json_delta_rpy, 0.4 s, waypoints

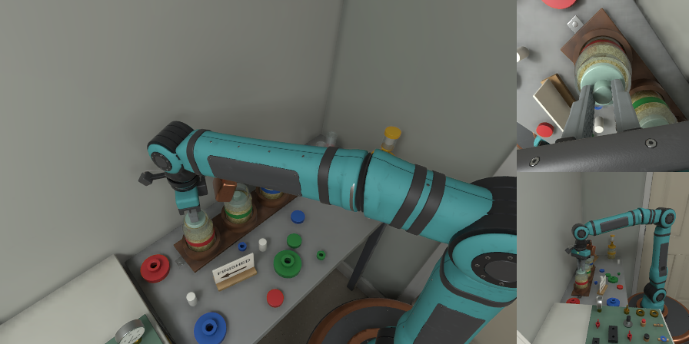R 636 155 942, 0 0 -100, 82 -58 0, 20. Camera 194 389 1595, 46 -50 -73, -75 -67 -2

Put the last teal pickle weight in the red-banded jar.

{"arm": {"position": {"x": -0.7, "y": -0.1, "z": -33.6}, "grip": 0.12}}
